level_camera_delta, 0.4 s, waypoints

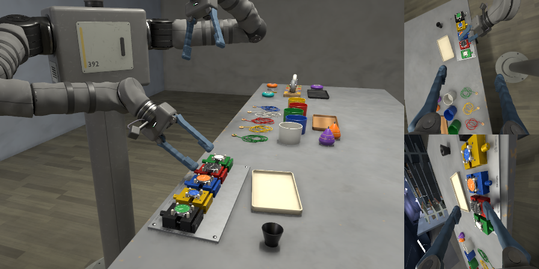R -8 316 734, 77 59 -26, -55 81 19, 57. L 1 64 966, 2 90 -43, -75 30 59, 124. Camera 388, 0 33 94, 100 0 0

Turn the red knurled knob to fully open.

R503514510500500500500 L500500500
